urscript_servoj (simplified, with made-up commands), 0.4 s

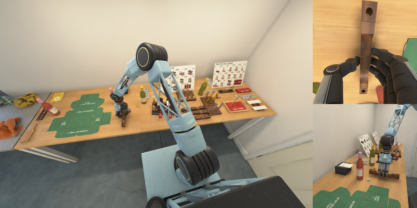R joints -10 55 29 100 -39 34 -23, 644 368 49, 1 5 -100, 10 99 5, 22, tips 0 -23 174, 30 23 177, 0 22 177, -30 22 177. Torso joints 576. Base. Camera 15 186 922, 61 -14 -78, -23 -97 0
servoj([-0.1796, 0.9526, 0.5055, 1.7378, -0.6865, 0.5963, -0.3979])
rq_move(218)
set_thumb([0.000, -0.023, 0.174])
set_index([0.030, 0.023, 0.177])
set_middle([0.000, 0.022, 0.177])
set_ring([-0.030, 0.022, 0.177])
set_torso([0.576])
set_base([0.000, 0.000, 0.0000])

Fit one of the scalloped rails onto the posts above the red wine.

servoj([-0.1649, 0.8077, 0.5279, 1.7650, -0.5633, 0.6866, -0.2874])
rq_move(243)
set_thumb([0.000, 0.002, 0.164])
set_index([0.030, 0.008, 0.172])
set_middle([0.000, 0.008, 0.172])
set_ring([-0.030, 0.008, 0.173])
